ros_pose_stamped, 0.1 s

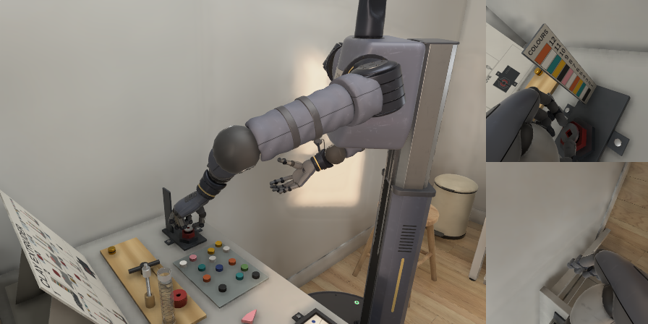R 272 -201 96, 94 32 11, 20 -25 -95, 96, tips 15 -12 123, 21 106 124, 4 106 125, -13 107 122, -28 104 102. L 531 117 37, 0 0 -100, -96 -27 0, 12, tips 17 -28 107, 17 -64 108, 6 -45 64, -10 -43 56, -22 -42 51. Base. Camera 279 1027 638, 9 -92 -38, -100 -10 0
right_pose: {position: {x: 0.2722, y: -0.2011, z: 0.0956}, orientation: {x: -0.592, y: 0.303, z: -0.522, w: 0.534}}
right_gripper: {position: 0.0960}
right_thumb: {thumb_x: 0.0150, thumb_y: -0.0120, thumb_z: 0.1231}
right_index: {index_x: 0.0211, index_y: 0.1057, index_z: 0.1242}
right_middle: {middle_x: 0.0040, middle_y: 0.1063, middle_z: 0.1253}
right_ring: {ring_x: -0.0125, ring_y: 0.1067, ring_z: 0.1216}
right_little: {little_x: -0.0281, little_y: 0.1044, little_z: 0.1022}
left_pose: {position: {x: 0.5307, y: 0.1167, z: 0.0367}, orientation: {x: 0.796, y: -0.605, z: 0.001, w: 0.002}}
left_gripper: {position: 0.0118}
left_thumb: {thumb_x: 0.0173, thumb_y: -0.0280, thumb_z: 0.1071}
left_index: {index_x: 0.0174, index_y: -0.0645, index_z: 0.1083}
left_middle: {middle_x: 0.0063, middle_y: -0.0450, middle_z: 0.0638}
left_ring: {ring_x: -0.0097, ring_y: -0.0427, ring_z: 0.0565}
left_little: {little_x: -0.0221, little_y: -0.0418, little_z: 0.0514}
base: {forward: 0.0000, left: 0.0000, turn_left: 0.000}

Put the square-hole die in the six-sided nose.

right_pose: {position: {x: 0.2721, y: -0.2013, z: 0.0955}, orientation: {x: -0.593, y: 0.303, z: -0.522, w: 0.534}}
right_thumb: {thumb_x: 0.0149, thumb_y: -0.0120, thumb_z: 0.1231}
left_pose: {position: {x: 0.5303, y: 0.1179, z: 0.0346}, orientation: {x: 0.796, y: -0.605, z: -0.005, w: -0.007}}
left_gripper: {position: 0.0000}
left_thumb: {thumb_x: 0.0176, thumb_y: -0.0399, thumb_z: 0.1019}
left_index: {index_x: 0.0195, index_y: -0.0525, index_z: 0.1022}
left_middle: {middle_x: 0.0063, middle_y: -0.0450, middle_z: 0.0637}
left_ring: {ring_x: -0.0098, ring_y: -0.0429, ring_z: 0.0563}
left_little: {little_x: -0.0218, little_y: -0.0418, little_z: 0.0513}
base: {forward: -0.0003, left: 0.0000, turn_left: 0.000}
